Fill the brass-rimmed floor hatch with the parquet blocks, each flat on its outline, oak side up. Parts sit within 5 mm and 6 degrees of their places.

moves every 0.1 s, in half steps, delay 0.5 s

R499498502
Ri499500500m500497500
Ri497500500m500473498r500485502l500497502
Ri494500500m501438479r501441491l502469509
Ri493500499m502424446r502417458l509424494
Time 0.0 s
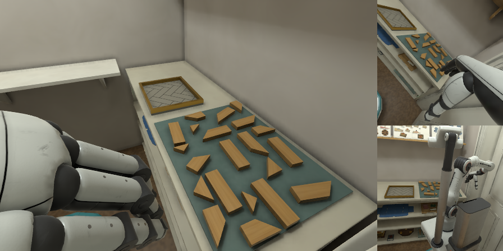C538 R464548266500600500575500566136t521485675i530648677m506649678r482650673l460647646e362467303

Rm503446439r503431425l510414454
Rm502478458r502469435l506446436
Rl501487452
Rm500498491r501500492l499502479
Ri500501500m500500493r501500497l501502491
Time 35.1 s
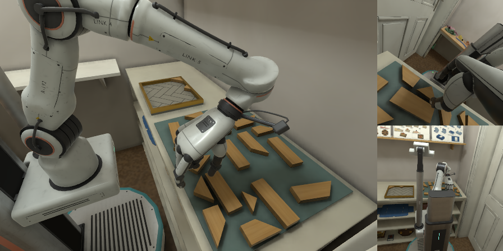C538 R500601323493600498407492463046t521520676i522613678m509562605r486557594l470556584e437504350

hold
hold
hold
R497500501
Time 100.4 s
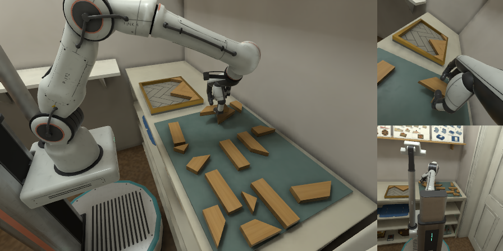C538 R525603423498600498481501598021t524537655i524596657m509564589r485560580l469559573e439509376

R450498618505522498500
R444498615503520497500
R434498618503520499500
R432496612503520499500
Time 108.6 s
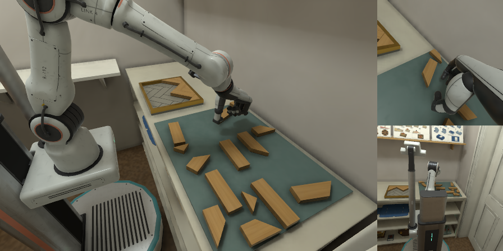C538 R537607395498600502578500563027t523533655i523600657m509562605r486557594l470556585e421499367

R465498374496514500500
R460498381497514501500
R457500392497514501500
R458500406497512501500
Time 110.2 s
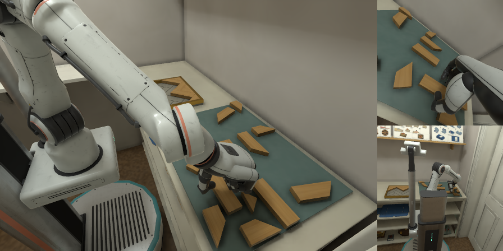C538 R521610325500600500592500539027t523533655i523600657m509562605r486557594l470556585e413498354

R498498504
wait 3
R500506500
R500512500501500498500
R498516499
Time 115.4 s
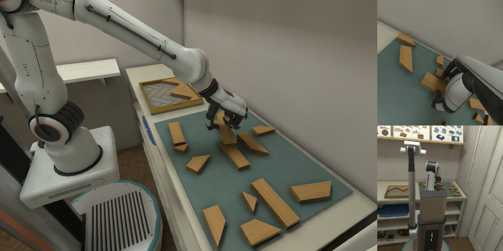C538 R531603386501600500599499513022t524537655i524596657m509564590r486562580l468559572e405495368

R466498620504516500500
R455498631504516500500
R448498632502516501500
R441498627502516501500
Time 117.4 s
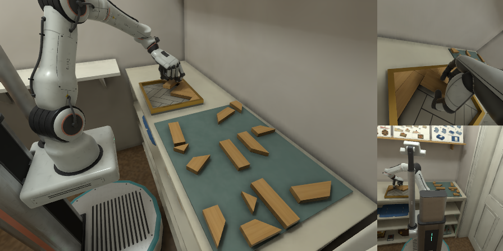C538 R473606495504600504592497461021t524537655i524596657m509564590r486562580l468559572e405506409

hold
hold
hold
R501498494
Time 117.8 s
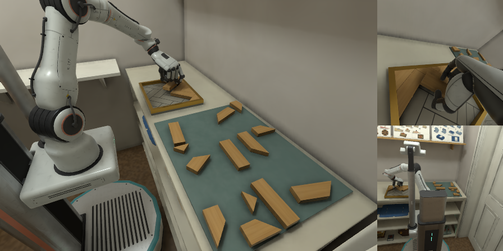C538 R473608495503600504592499461021t524537655i524596657m509564590r486562580l468559572e406506410

hold
hold
R499496497
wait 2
R497498497
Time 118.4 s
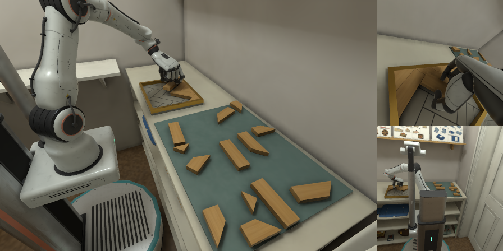C538 R474608495503600504592499461021t524537655i524596657m509564590r486562580l468559572e406506409

R497500497503500499500
R498502495
R498506495503498499500
R499508497
R499510497
R499512497
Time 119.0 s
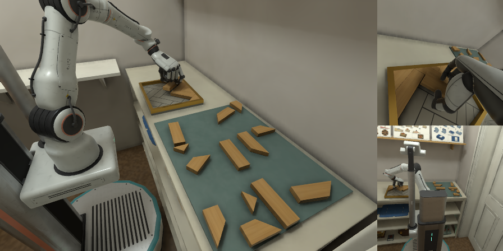C538 R473608494503600505592499461021t524537655i524596657m509564590r486562580l468559572e405505409

R499512497
R501510498
R503506499
R504502500
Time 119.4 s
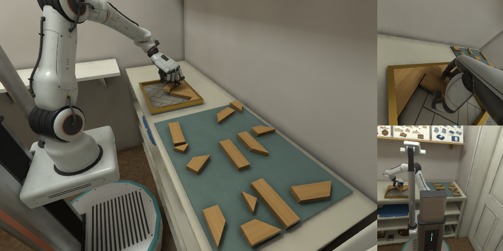C538 R473610494504600506593499462021t524537655i524596657m509564590r486562580l468559572e405505409

hold
R501498498
R501498498
hold
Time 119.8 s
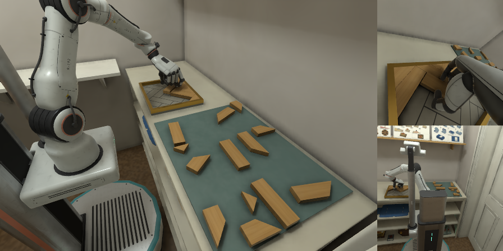C538 R473613494504600506593499462021t524537655i524596657m509564590r486562580l468559572e406506410

hold
Rt500510496i501491496
Rt500502499i500498499
Rt500499500i500501500
Rt500498500i500502500
Rt500497500i500503500
Rt499497500i499504500m500499503r500499502l500499502
Rm500499508r500497505l501497504
Rt500499499m500499508r500495506l501497508
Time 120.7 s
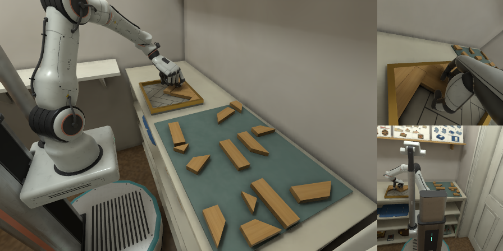C538 R474613495504600506592499462022t524536655i524596657m509564590r486562580l468559572e406506410

Rm500500509r500499506l501499505
Ri500500499m500499507r500500506l501500503
Rm500499506r500500506l501500502
R499492497r500498504l501500502
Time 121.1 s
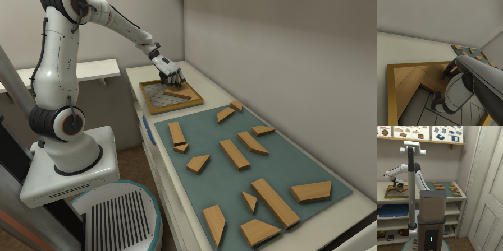C538 R474613495504600506592499462027t523534655i523600657m509563593r486560582l468558574e406506410

R499484497r500500503l500500502
R499478497r500500502l500500503
R501476498
R501478498
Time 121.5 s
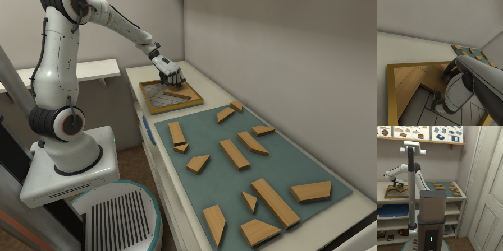C538 R474613495504600506593499462027t524533654i523600656m509562604r486558590l469556580e406506410

R499482497
R499490497
hold
hold
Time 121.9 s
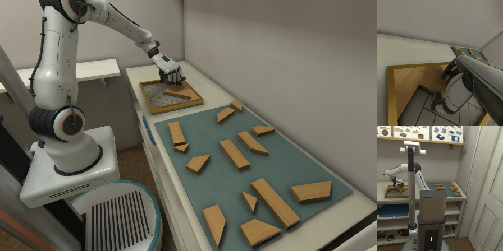C538 R474608495504600506593499462026t524533654i523600656m509562605r486557594l469556584e406505409

B500498500
B500492500
B500480500
B500467500
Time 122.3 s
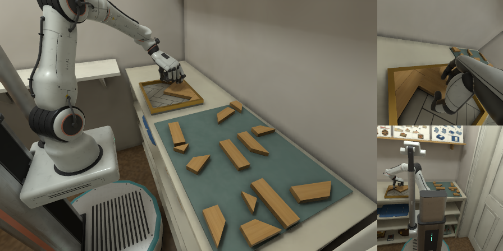C538 R474607495504600506593499462026t524533654i523600656m509562605r486557594l469556584e405505408

B499456500
B499449499
R498498499 B499443499
B500438500
B500434500
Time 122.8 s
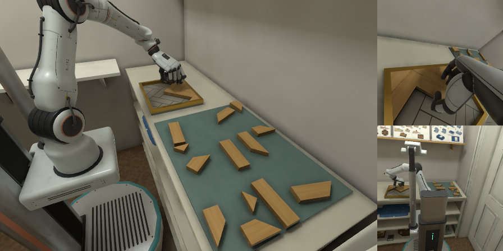C538 R476607490504600505592498462027t524533654i523600656m509562605r486557594l469556584e409505401

B499437499
B499440500
B499447500
B500455500
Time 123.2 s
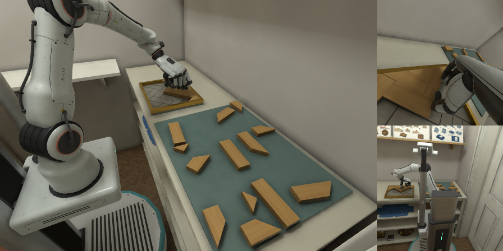C538 R487607464504600505592499462027t524533654i523600656m509562605r486557594l469556584e418505378

B500464499
B500476500
B500489500
hold
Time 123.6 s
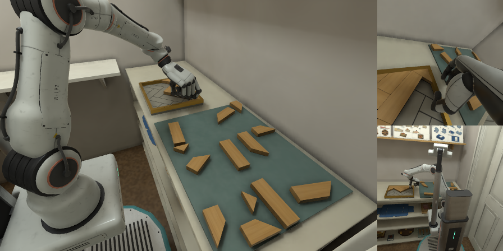C538 R496607443504600506592499462027t524533654i523600656m509562605r486557594l469556584e428505354

hold
hold
hold
R511498494500490500500
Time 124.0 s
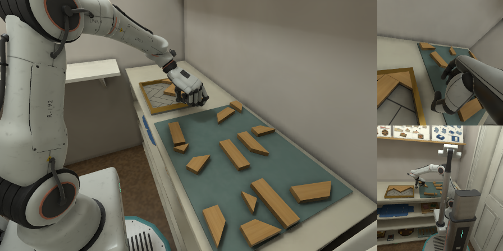C538 R501607430503600506592499462027t524533654i523600656m509562605r486557594l469556584e432505344

R523498492498480499500
R538498488498466499500
R551498483499454497500
R564496477499442497500
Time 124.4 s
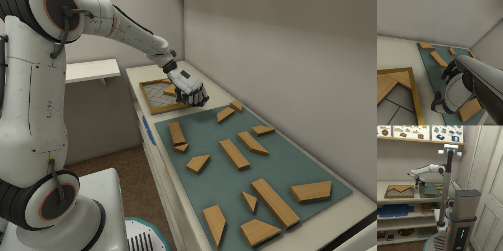C538 R501607430504600506592499462027t524533654i523600656m509562605r486557594l469556584e432505344

R569496475499436497500
R567496475499438497500
R566496472499440497500
R556496476502452496500
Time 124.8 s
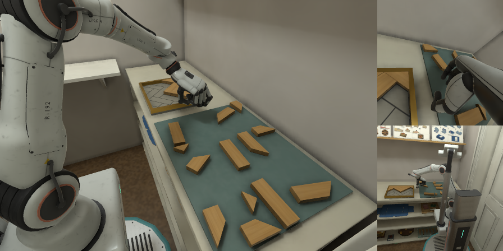C538 R507607429503600504598498480027t524533654i523600656m509562605r486557594l469556584e433503339

R544494480502464496500
R534494482501468498500
R534496482501470498500
R534498482501472498500
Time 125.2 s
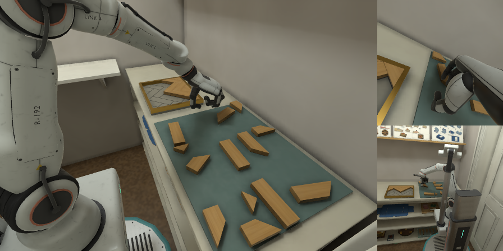C538 R523608423501600502595498532027t524533654i523600656m509562605r486557594l469556584e437500330

R532496481503472499500
R532494481502472501500
R532496481500472500500
R531498483500472500500
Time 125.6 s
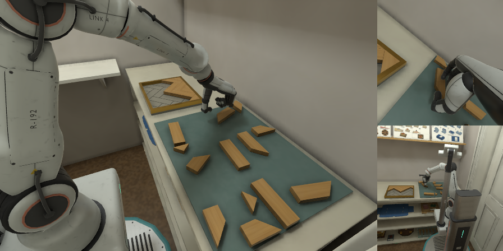C538 R531607420502600502584497553027t524533654i523600656m509562605r486557594l469556584e441500328

R532498481500470500500
R536498476500466500500
R539498475502464501500
R541496474502462501500
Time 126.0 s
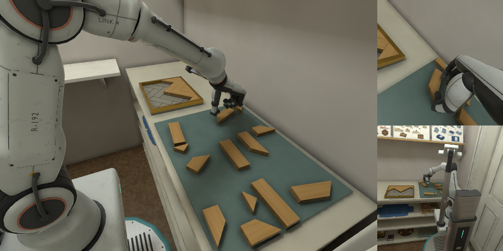C538 R539607416502600501569498572027t524533654i523600656m509562605r486557594l469556584e445502327

R548496468500454500500
R556498461500448500500
R558498455499446502500
R556498455499446502500
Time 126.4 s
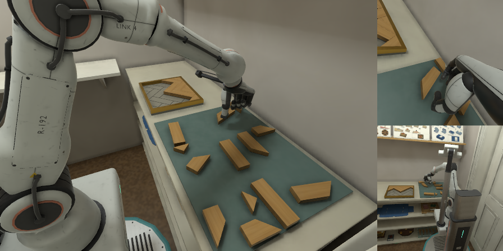C538 R547607412502600501549498587027t524533654i523600656m509562605r486557594l469556584e453505327

R556498456499446502500
R550500459498450504500
R543502462497458503500
R534506467497466501500
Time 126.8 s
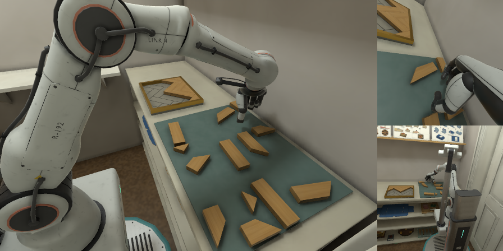C538 R557607406502600501518499598027t524533654i523600656m509562605r486557594l469556584e468514328

R524510475497474501500
R511512485497488503500
R503512493
R499510497
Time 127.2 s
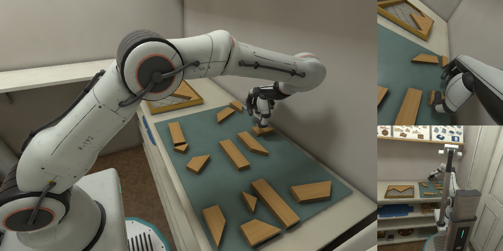C538 R568607397501600501480499598027t524533654i523600656m509562605r486557594l469556584e485531329

R498506499500500500500
hold
hold
hold
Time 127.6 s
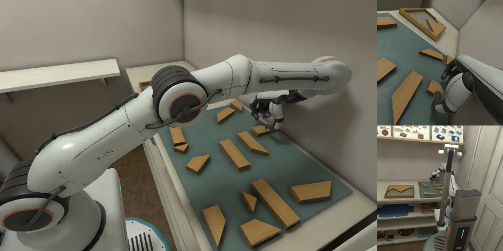C538 R573609393501600500464500593027t524533654i523600656m509562605r486557594l469556584e491541329

hold
hold
R496498500
hold
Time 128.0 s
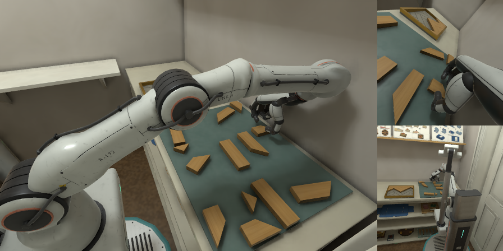C538 R573610393500600500465500594027t524533654i523600656m509562605r486557594l469556584e492542329

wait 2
R498504499
R500510500
R500516500
R500518500498500499500
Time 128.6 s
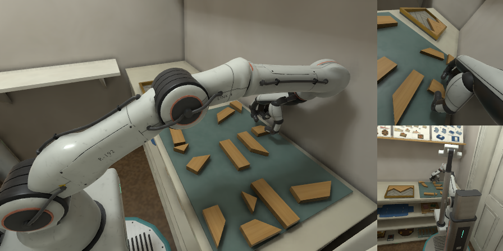C538 R573610393500600500465500593027t524533654i523600656m509562605r486557594l469556584e491541330

R500516500
R499512497
R499506497
hold
hold
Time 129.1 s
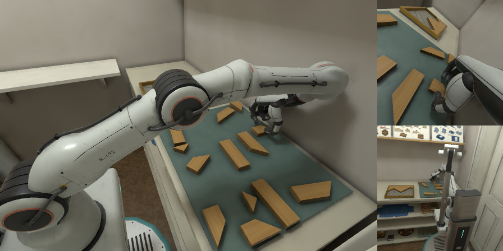C538 R573613393500600499465501594027t524533654i523600656m509562605r486557594l469556584e492542330

Rt500504500i500498500
Rt500507500i500495500
hold
Ri500495500
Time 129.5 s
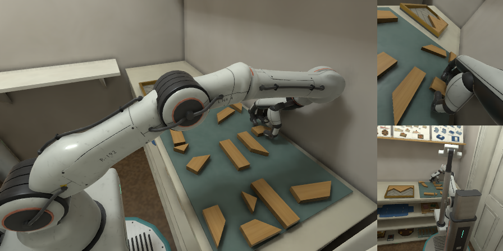C538 R573616393500600499465501593027t524533654i523600656m509562605r486557594l469556584e492543330

Rt500500499i500498499
Rt500506497i501493497m500500497r500500496l501500498
Rt501511495i502489495m500500495l501501496
Rt501513496i502488496r500500496
Rt501514495i502487495m500500495r500500496l501501496
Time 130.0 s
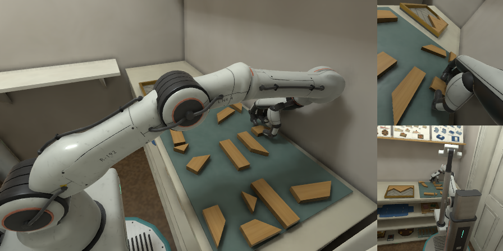C538 R573615393501600499465501593020t524538655i524597657m509562605r486557594l469556584e492543330

R498492499m500500496r500500496l501501497
R498486499m500500496r500501496l501501497
R499476497m500500496r500501496l500501497
R497472497m500500496r499501496l500501497
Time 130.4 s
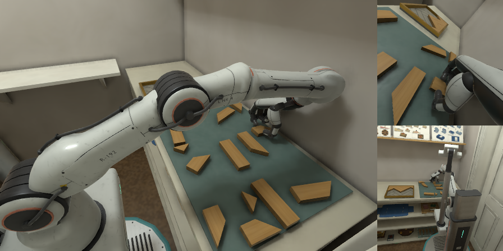C538 R573615393500600499465501593021t524537654i524596656m509562600r486557590l470557581e492543330

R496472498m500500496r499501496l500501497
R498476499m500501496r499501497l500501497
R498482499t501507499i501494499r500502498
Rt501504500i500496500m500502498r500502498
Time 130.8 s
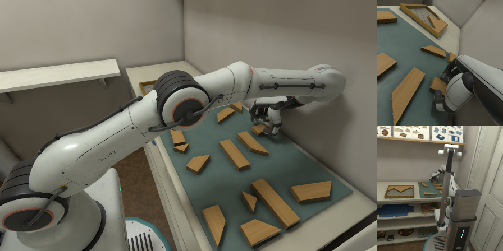C538 R573613393501600499465501593021t524537655i524596656m509562595r486558585l470558577e492543330

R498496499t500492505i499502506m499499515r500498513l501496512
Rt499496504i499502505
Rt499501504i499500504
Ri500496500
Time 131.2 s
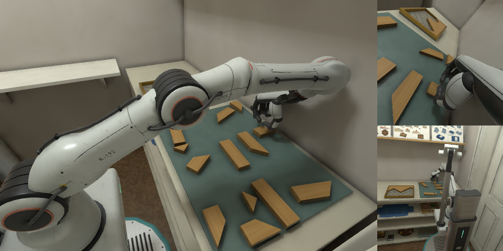C538 R573608393501600499465501594001t525551650i526583651m509563590r486559581l469560573e492542330

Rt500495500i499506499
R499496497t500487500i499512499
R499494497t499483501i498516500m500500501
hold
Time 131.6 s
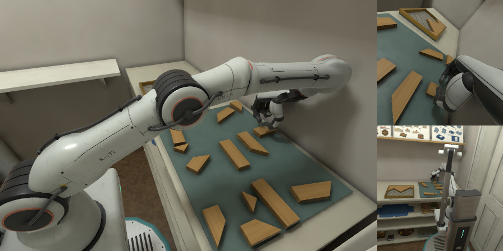C538 R573608393501600499465501593003t524549654i525584657m509561604r486557593l470555584e492542330

R498498499502500501500t499494499
R498504499t500498499i500502500
R498510499
R496510498
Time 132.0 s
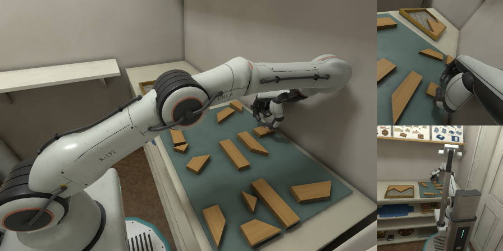C538 R573607393501600499465501594018t524539655i524594656m508562605r486557594l470555585e492542330

R498508499
R499504497
R499504497
hold
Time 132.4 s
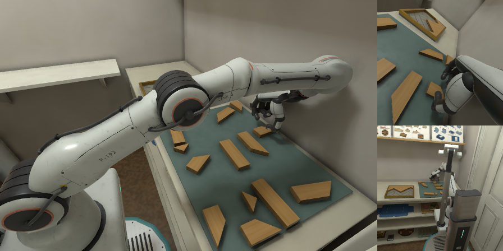C538 R573609393500600500465500594026t523533655i524600657m509562605r486557594l470555585e492543330

hold
R498488499
R498478499
R498468499
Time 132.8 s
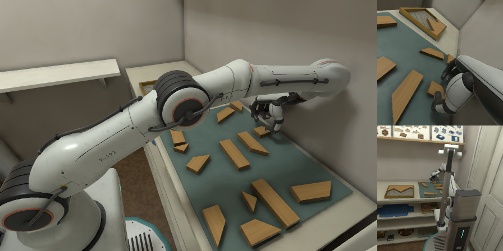C538 R573610393500600500465500594026t523533655i524600657m509562605r486557594l470555585e492542330

R496464498500502500500t500499500i500501500
R497466497499508502500t495494510i497507510
R497472497499514502500t497490517i498512520
R497484497497524503500t499489519i499506517
R495492496495534502500t503493512
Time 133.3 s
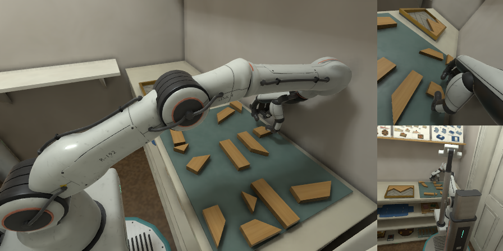C538 R573607393500600500465500594026t523533655i524600657m509562605r486557594l470555585e492542330

R496496494495548502500t501497505i500501503
R496496494493560501500t501497502
R496498494491566501500t502499500
R496498494492570499500t500500499i500501500
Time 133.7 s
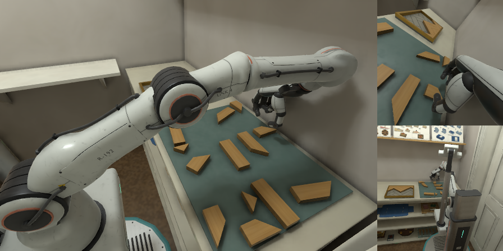C538 R573601393499600499472500596040t520525668i521611673m509562605r486557594l470555585e489537329

R495496496491570496500
R496496498491564496500t498501500
R498500499493548495500
R499506497495534496500
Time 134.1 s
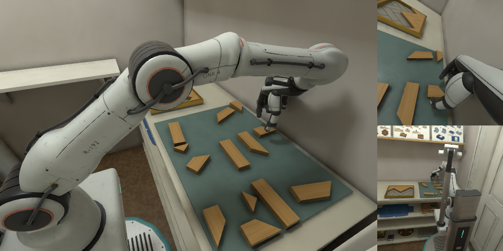C538 R572601392494600495510506599047t522519677i521613678m509562605r486557594l470555585e479523326

R497508497497518497500
R498506499
R498504499
R498504499
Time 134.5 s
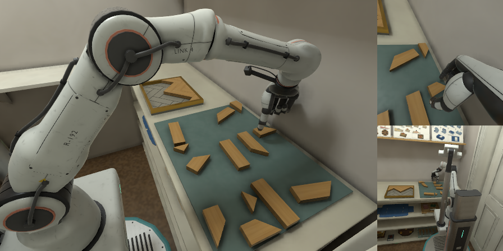C538 R572601391491599492556512582046t522520676i521613678m509562605r486557594l470555585e469514326

hold
hold
hold
R500498500498500499500
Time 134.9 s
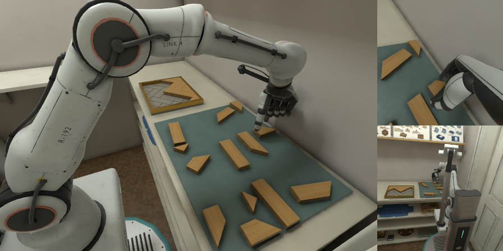C538 R572603391491599491565512575046t522520677i521613678m509562605r486557594l470555585e467513326

R501500503
R503504503
R503510503500498500500
R502516501
R500520500
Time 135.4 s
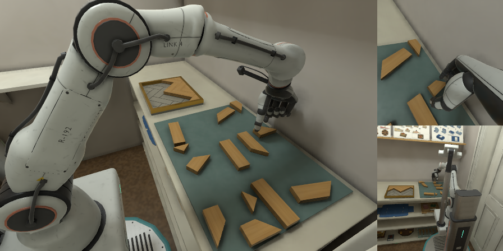C538 R572603391492599491565512575046t522520677i521613678m509562605r486557594l470555585e467513326

R499520497
R499514497
R499508497
R499504497
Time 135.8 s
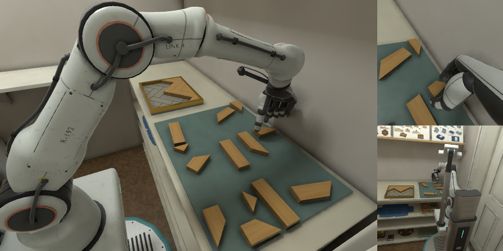C538 R572605392492599490564513575046t522520677i521613678m509562605r486557594l470555585e469514327

R496502494
R494498489
R491496481
R489496474
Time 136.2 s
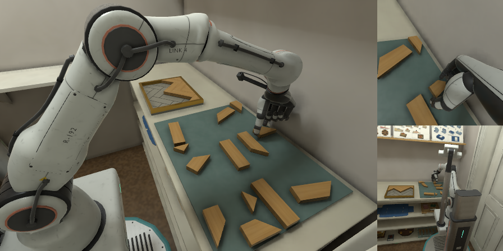C538 R573609392492599490564513575046t522520677i521613678m509562605r486557594l470555585e469515328

R488500471
R489498474
R492498479
R494496482
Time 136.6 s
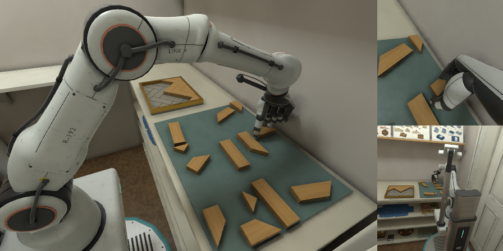C538 R572610390492599490565513575046t522520677i521613678m509562605r486557594l470555585e468514327

R498488490
R497482497t500501498i500497495
R498478499t500505492i500492485
R498478499t501510483i502489480
